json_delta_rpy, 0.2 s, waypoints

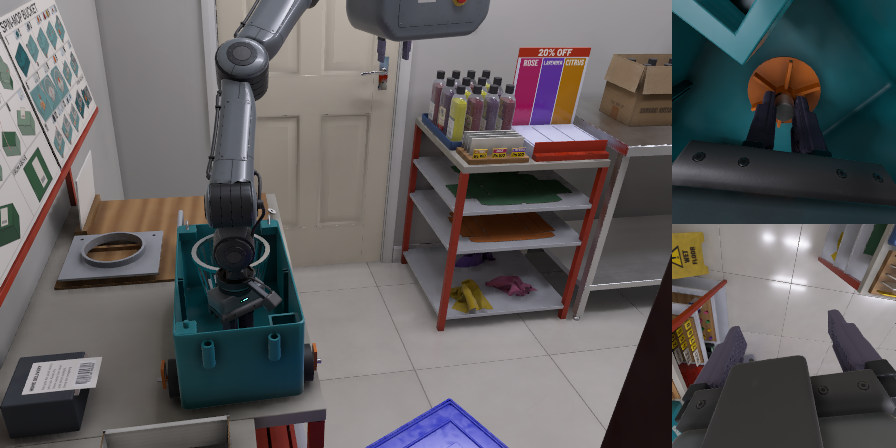R 502 -328 342, 0 0 -100, 0 -100 0, 94. L -321 602 64, 0 0 -100, -20 98 0, 21. Base. Camera -1148 916 795, 74 -47 -48, -51 -86 4

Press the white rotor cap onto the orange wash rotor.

{"right": {"position": {"x": -0.1, "y": -1.0, "z": 0.5}, "rotation": {"roll": -0.1, "pitch": 0.0, "yaw": 0.0}}, "left": {"position": {"x": 0.3, "y": -1.0, "z": -13.0}, "rotation": {"roll": 0.3, "pitch": 0.3, "yaw": 0.1}, "grip": 0.10}}
